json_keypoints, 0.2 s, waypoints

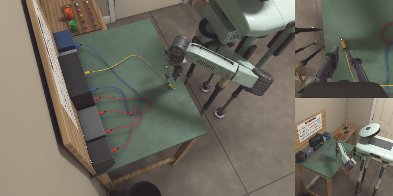R 463 106 72, 0 2 -100, 100 6 0, 30. Base. Camera 858 616 1105, -21 -39 -90, -93 37 6
{"arm": {"points": [463.3, 104.3, 191.9, 438.4, 105.0, 71.9, 488.2, 107.9, 72.0]}, "base": [0.0, 0.0, 0.000]}

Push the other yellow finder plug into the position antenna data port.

{"arm": {"points": [459.5, 107.9, 182.6, 434.7, 104.2, 62.6, 483.9, 113.2, 62.6]}}
